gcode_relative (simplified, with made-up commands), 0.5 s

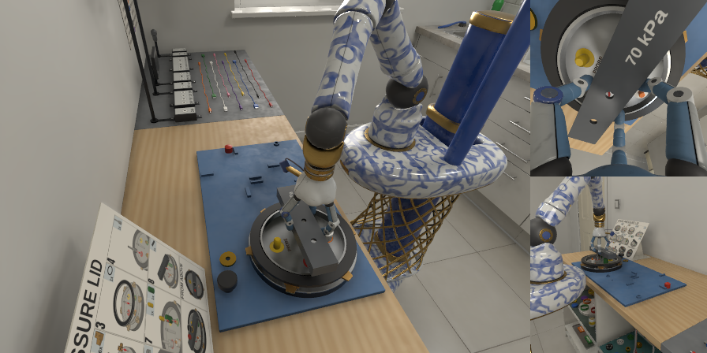R 445 279 111, 0 1 -100, -100 0 0, 64, tips 0 -48 147, 32 18 146, -30 19 146. Base. Camera 675 701 639, -20 -74 -64, -97 25 3

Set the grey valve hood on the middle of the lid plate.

G91 G1 X-3.8 Y-0.5 Z-2.9 A0.0 B-0.4 C-0.9 S49.0
